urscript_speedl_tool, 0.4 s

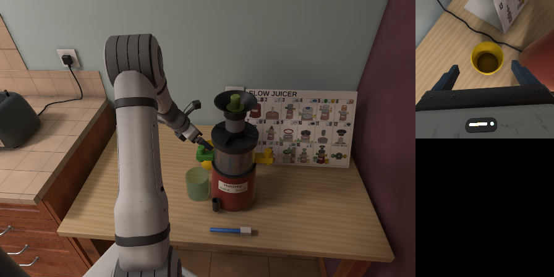R -49 673 799, 49 82 30, 54 -1 -84, 103. Base. Camera 816, -2 64 77, 100 4 0

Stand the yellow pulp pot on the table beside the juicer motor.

speedl(in_tool([0.039, 0.011, 0.069, 0.03, -0.01, -0.05]), a=5)
rq_move(15)
set_base([0.000, 0.000, 0.000])
